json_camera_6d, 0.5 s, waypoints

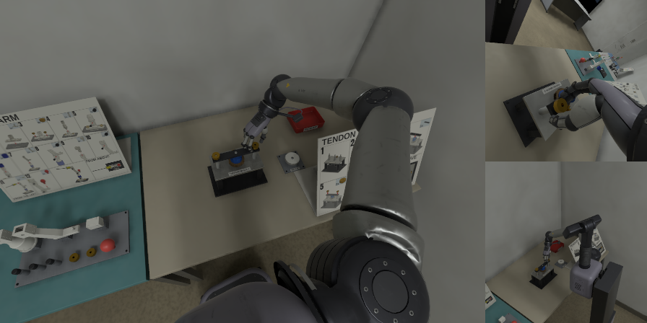R 43 -58 714, 1 55 84, -80 51 -32, 38, tips 12 14 104, 21 64 105, 6 65 105, -8 34 55. Base. Head -24 57. Camera 743, 0 -54 -84
{"arm": {"position": [0.043, -0.058, 0.714], "rotation": [0.602, 0.667, -0.440, -0.799, 0.508, -0.323], "gripper": 0.038, "thumb": [0.012, 0.014, 0.104], "index": [0.021, 0.064, 0.105], "middle": [0.006, 0.065, 0.105], "ring": [-0.008, 0.034, 0.055]}, "base": [0.000, 0.000, 0.000], "head": [-0.419, 1.002]}

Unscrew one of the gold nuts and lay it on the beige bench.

{"arm": {"position": [0.042, -0.056, 0.712], "rotation": [0.065, 0.840, -0.539, -0.998, 0.053, -0.037], "gripper": 0.038, "thumb": [0.012, 0.014, 0.104], "index": [0.020, 0.064, 0.105], "middle": [0.006, 0.065, 0.105], "ring": [-0.008, 0.034, 0.055]}, "base": [0.000, 0.000, 0.000], "head": [-0.419, 0.999]}
